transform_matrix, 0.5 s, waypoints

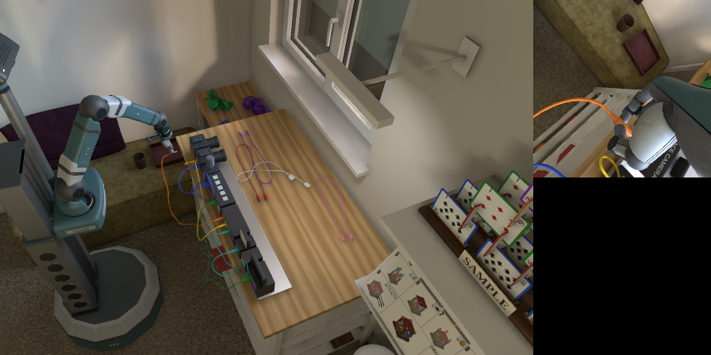R 482 271 858, 32 -47 -83, -11 85 -52, 0, tips 18 37 106, 19 56 108, 7 45 63. Base. Camera 457 -1234 2351, 21 63 -75, 96 -28 4
matrix: -0.943 -0.106 0.315 0.482 -0.252 0.847 -0.469 0.271 -0.218 -0.521 -0.825 0.858; gripper: 0.000; thumb: 0.018 0.037 0.106; index: 0.019 0.056 0.108; middle: 0.007 0.045 0.063
base: 0.000 0.000 0.000

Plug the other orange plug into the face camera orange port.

matrix: -0.942 -0.079 0.327 0.522 -0.233 0.856 -0.462 0.281 -0.243 -0.511 -0.824 0.833; thumb: 0.022 0.057 0.094; index: 0.024 0.034 0.089
